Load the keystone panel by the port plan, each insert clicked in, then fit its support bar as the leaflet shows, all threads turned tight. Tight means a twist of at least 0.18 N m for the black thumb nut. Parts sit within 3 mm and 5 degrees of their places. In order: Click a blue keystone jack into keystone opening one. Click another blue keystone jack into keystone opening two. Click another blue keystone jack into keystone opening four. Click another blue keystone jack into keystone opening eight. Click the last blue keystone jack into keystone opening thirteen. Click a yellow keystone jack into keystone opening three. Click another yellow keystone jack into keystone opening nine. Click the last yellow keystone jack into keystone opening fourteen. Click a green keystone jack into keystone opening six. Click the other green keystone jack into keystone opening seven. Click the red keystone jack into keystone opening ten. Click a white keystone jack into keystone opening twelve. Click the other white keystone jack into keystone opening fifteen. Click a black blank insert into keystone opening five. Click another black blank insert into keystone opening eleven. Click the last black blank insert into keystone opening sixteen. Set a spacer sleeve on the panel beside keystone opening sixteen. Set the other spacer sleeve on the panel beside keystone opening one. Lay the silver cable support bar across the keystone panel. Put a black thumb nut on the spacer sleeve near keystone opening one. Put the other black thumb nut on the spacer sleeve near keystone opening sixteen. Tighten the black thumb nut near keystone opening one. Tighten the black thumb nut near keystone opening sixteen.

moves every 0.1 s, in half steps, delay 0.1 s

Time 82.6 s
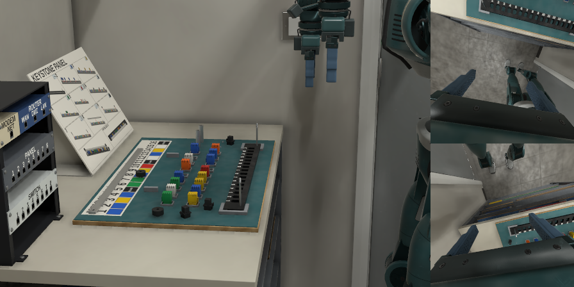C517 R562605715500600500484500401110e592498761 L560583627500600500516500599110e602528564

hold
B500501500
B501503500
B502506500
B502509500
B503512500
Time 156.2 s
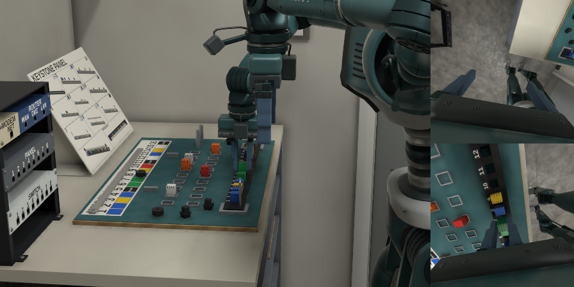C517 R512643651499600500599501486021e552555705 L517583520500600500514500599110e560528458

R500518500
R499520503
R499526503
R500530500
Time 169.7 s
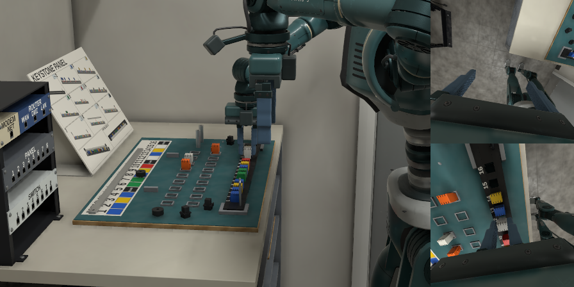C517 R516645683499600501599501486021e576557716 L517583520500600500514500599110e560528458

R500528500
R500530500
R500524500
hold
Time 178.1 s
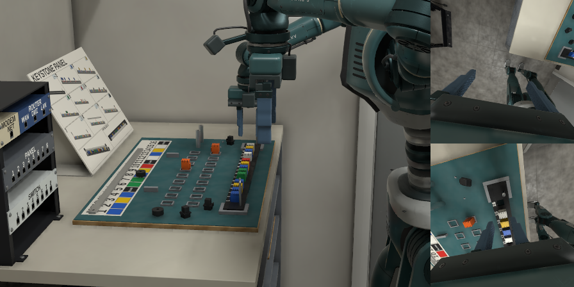C517 R517633697498600501599502489035e586555718 L517583520500600500514500599110e560528458

R457484392499478498500
R455502386500476500500
R457512384500476500500
R457514384500474500500e398496457
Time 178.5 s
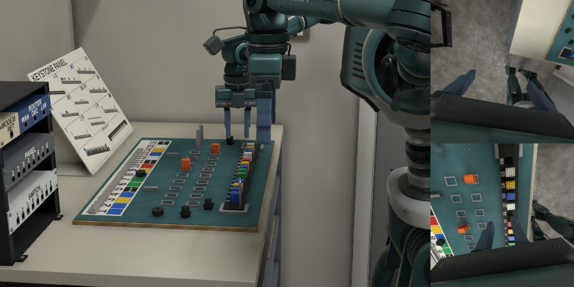C517 R507633669499600501600501509035e567553713 L517583520500600500514500599110e560528458

R457518384500474500500e397498447
R455518386498476501500e403504439
R455520386498476501500
R455518386500474500500
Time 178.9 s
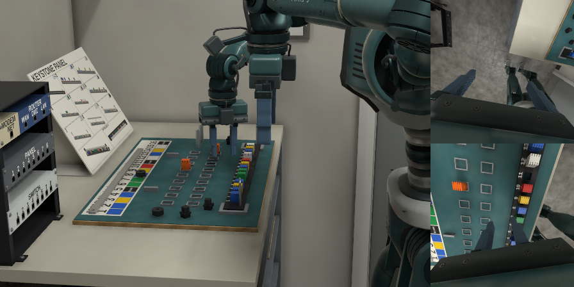C517 R498636647499600500597501525035e545554700 L517583520500600500514500599110e561528458

R455518386500474500500
R457518386500474500500
R455518384498474501500
R455516384498476501500e441518395
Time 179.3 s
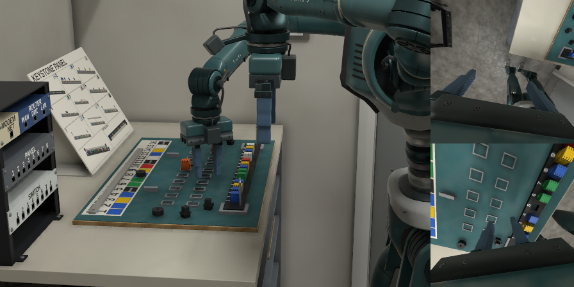C517 R489640622500600500590500544035e529559680 L517583520500600500514500599110e561528458

R455514384501476502500
R460510395501476502500
R468506414498480501500
R476502445499488503500
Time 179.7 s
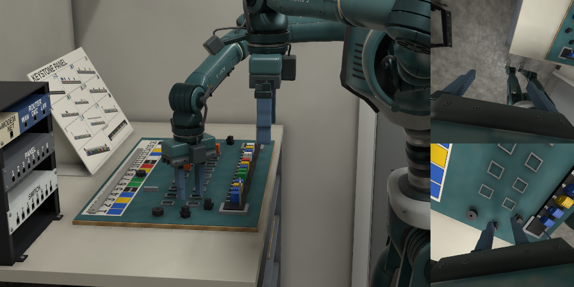C517 R481642599500600500581500558035e521563658 L517583520500600500514500599110e561528458

R490500476
hold
R498500501500500500500
R498500501
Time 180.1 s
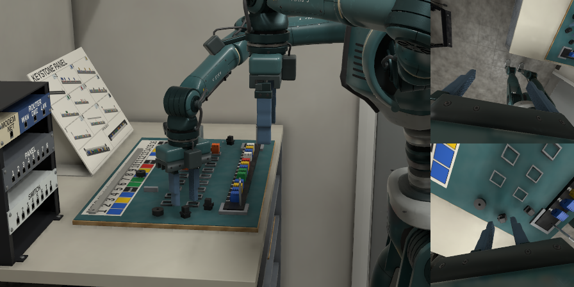C517 R479642596499600500580500560035e520563655 L517583520500600500514500599110e561528458

hold
R500506500500498500500
R499520498500494500500
R499528496500494500500
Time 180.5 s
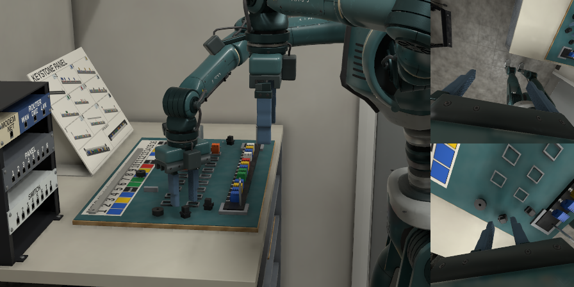C517 R479644596500600500579500562035e520564654 L517583520500600500514500599110e561528458

R499524498
R500516500
hold
hold
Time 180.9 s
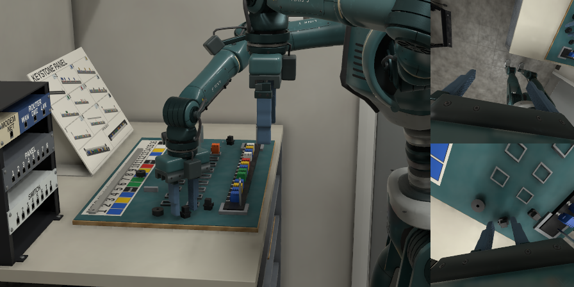C517 R479648596500600500578500562035e520567653 L517583520500600500514500599110e561528458

hold
R500500500500500500465
hold
hold
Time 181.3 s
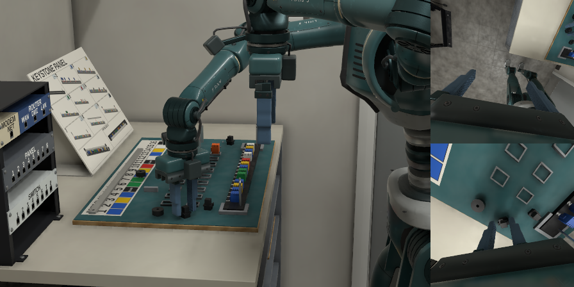C517 R479648596500600500578500562020e520567653 L517583520500600500514500599110e561528458

hold
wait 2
R500494500
R500486500
R512468519500508500500
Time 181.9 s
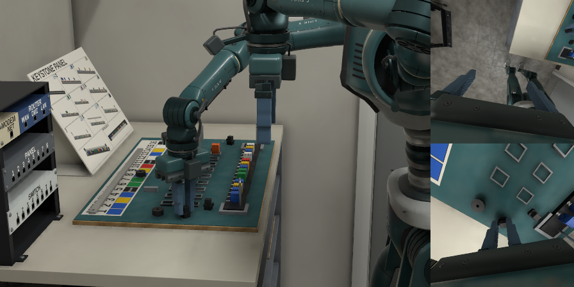C517 R479647596500600500578500562018e520566653 L517583520500600500514500599110e561528458

R537446551500526500500
R557442581500544500500
R570454595500558500500
R576468602499564498500
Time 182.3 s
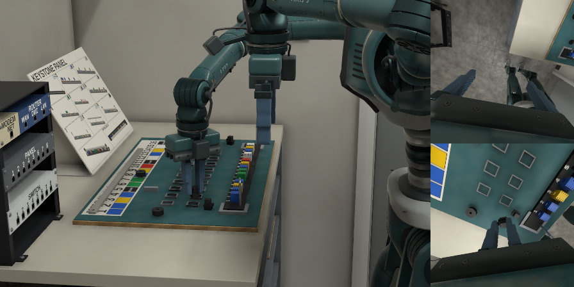C517 R488637608498600500590501543018e525557673 L517583520500600500514500599110e561528458

R577478604499568498500
R577490604499562498500e573480603
R577504604499552498500e577486591
R558528578499536498500e560504563
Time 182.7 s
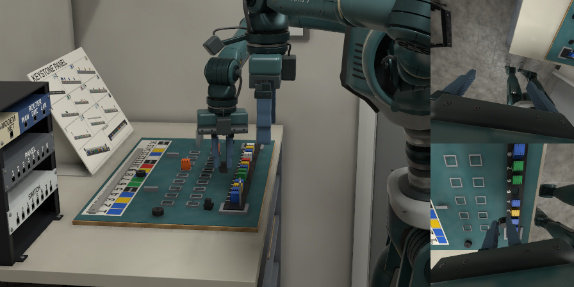C517 R504633630498600500600502498018e541552695 L517583520500600500514500599110e560528458

R527558538e522528524
R507560508
R500532500
hold
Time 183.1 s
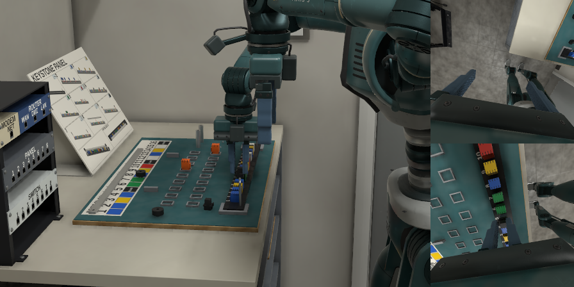C517 R509643638499600500599501486018e543557698 L517583520500600500514500599110e561528458

hold
hold
R499506498
R500512500503502501500
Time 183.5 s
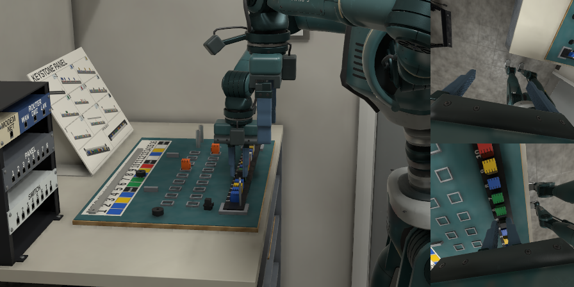C517 R509643638499600500599501487018e543557698 L517583520500600500514500599110e560528458

R500516500
R500516500
R500510500
hold
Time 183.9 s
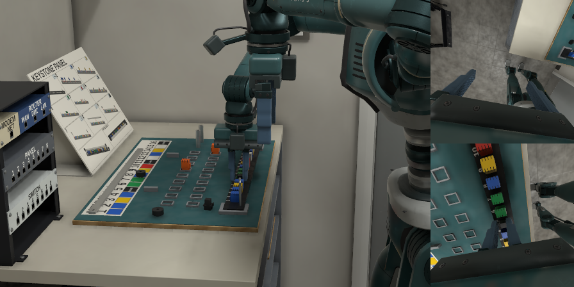C517 R509646638498600501599502486018e543559697 L517583520500600500514500599110e560528458

hold
R500518500
R500532500
R500526500
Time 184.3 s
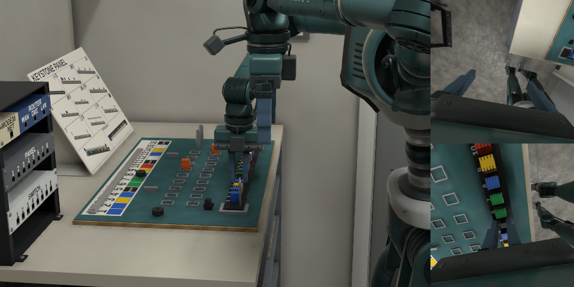C517 R509648638498600501599502486018e542560697 L517583520500600500514500599110e560528458

R501522502
R501514502
R501504502
R501502502
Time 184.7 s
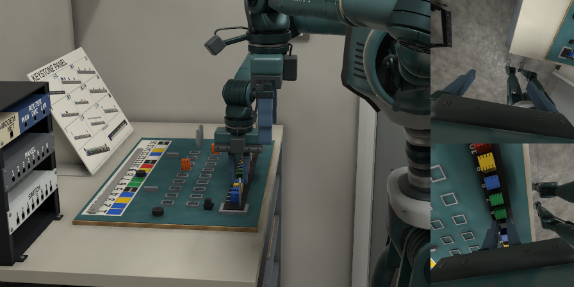C517 R509648638498600501599502486018e543560697 L517583520500600500514500599110e560528458

hold
hold
hold
R500502500500498500517
hold
